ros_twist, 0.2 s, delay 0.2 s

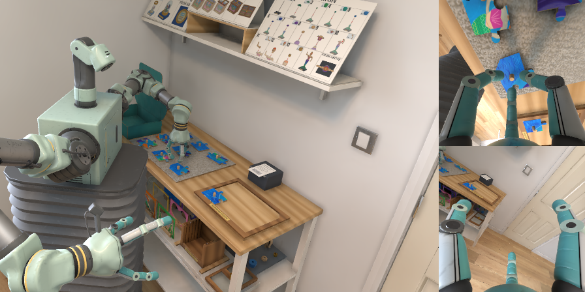R 303 -435 1144, 69 70 -19, 71 -70 2, 142, tips 0 -82 147, 71 41 147, -71 41 147. L 292 420 889, 0 -1 -100, 61 79 -1, 32, tips 0 24 146, 20 -12 146, -21 -12 146. Base. Camera 401 -1065 1710, 5 89 -44, 99 1 12

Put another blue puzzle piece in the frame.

right_twist: {linear: {x: 0.000, y: 0.000, z: 0.000}, angular: {x: 0.00, y: 0.00, z: 0.00}}
right_gripper: {position: 0.142}
right_thumb: {thumb_x: 0.000, thumb_y: 0.000, thumb_z: 0.000}
right_index: {index_x: 0.000, index_y: 0.000, index_z: 0.000}
right_middle: {middle_x: 0.000, middle_y: 0.000, middle_z: 0.000}
left_twist: {linear: {x: -0.115, y: 0.128, z: -0.027}, angular: {x: 0.01, y: -0.03, z: -0.01}}
left_gripper: {position: 0.032}
left_thumb: {thumb_x: 0.000, thumb_y: 0.000, thumb_z: 0.000}
left_index: {index_x: 0.000, index_y: 0.000, index_z: 0.000}
left_middle: {middle_x: 0.000, middle_y: 0.000, middle_z: 0.000}
cmd_vel: {linear: {x: 0.000, y: 0.000}, angular: {z: 0.00}}
